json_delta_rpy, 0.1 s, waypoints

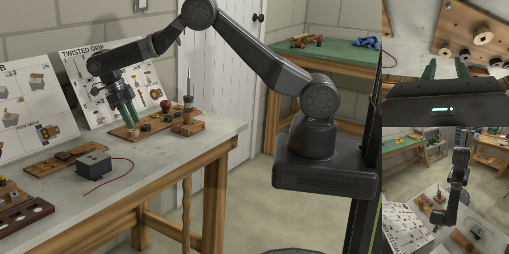R 650 5 58, -42 1 -91, -2 -100 0, 43. Base. Camera 169 1306 600, 20 -91 -37, -98 -22 2

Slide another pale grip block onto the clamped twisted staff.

{"arm": {"position": {"x": 0.4, "y": 0.1, "z": -16.6}, "rotation": {"roll": -0.4, "pitch": -0.1, "yaw": -0.2}}, "base": {"forward": 0.0, "left": -0.1, "turn_left": 0.0}}
